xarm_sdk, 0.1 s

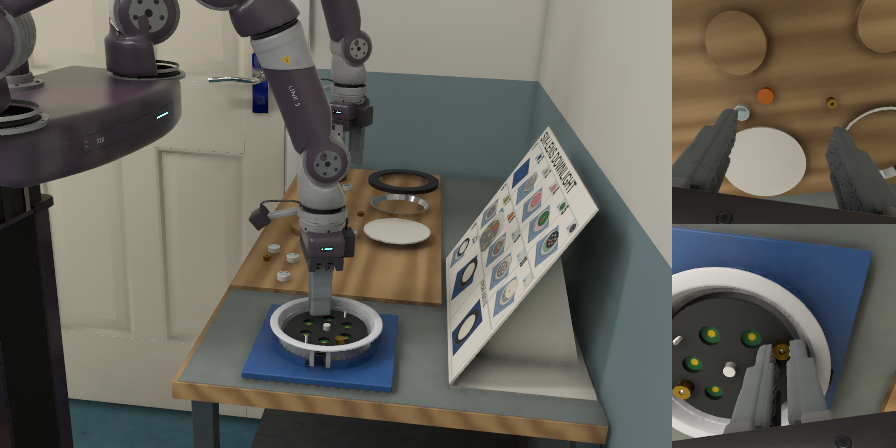R 440 -10 50, 0 0 -100, -44 90 0, 12. L 359 418 141, 1 -1 -100, 18 98 -1, 72. Base. Camera 718 -951 553, -25 90 -36, 96 28 4
right.set_servo_cartesian([439.7, -10.0, 50.2, 179.8, -0.1, -154.0])
right.set_gripper_position(109)
left.set_servo_cartesian([359.4, 417.7, 140.5, -179.5, 0.4, 169.5])
left.set_gripper_position(655)
base.move(0.0, 0.0, 0.0)

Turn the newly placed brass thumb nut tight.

right.set_servo_cartesian([440.0, -11.3, 50.3, 179.6, 0.3, -166.5])
right.set_gripper_position(64)
left.set_servo_cartesian([359.5, 417.7, 140.4, -179.6, 0.4, 169.4])
